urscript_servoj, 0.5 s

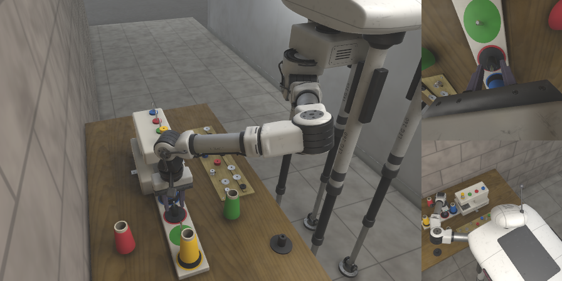R joints -66 99 102 102 84 76 -124, 727 144 67, 1 0 -100, 100 -1 1, 36. Torso joints 581. Base. Camera 846 795 775, -28 -76 -58, -94 34 0
servoj([-1.1542, 1.7276, 1.7785, 1.7821, 1.4631, 1.3331, -2.1609])
rq_move(171)
set_torso([0.581])
set_base([0.000, 0.000, 0.0000])

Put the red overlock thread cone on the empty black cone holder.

servoj([-1.0077, 1.7636, 1.7189, 1.4447, 1.3644, 1.4453, -1.9720])
rq_move(108)
